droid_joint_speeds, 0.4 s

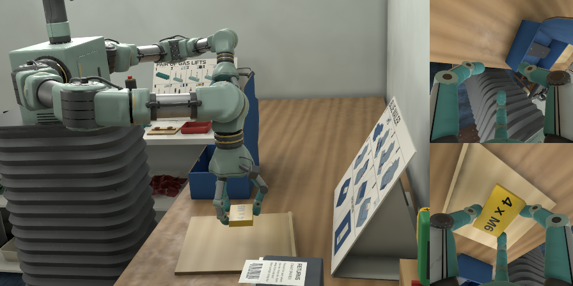R joints 91 50 -96 68 -120 102 -22, 577 -416 108, 0 0 -100, -99 -14 0, 61, tips 0 -43 147, 34 20 146, -28 17 146. L joints 75 66 -68 108 -100 95 -29, 449 269 172, 2 -50 -87, 76 -55 34, 62, tips 0 39 147, 34 -19 147, -33 -19 147. Torso joints 344. Base. Camera 759 -1398 583, -20 93 -30, 98 18 -9

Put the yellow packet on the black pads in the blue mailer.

[-0.05, 0.11, 0.18, 1.09, -0.16, 0.19, 1.05, 0.68, 0.000, 0.000, 0.000, 0.000, 0.000, 0.000, 0.000, 0.000, 0.000, 0.02, 0.00, -0.02, -0.01, 0.01, -0.01, 0.00, 0.56, 0.000, 0.000, 0.000, 0.000, 0.000, 0.000, 0.000, 0.000, 0.000, -0.001, 0.000, 0.000, 0.000]
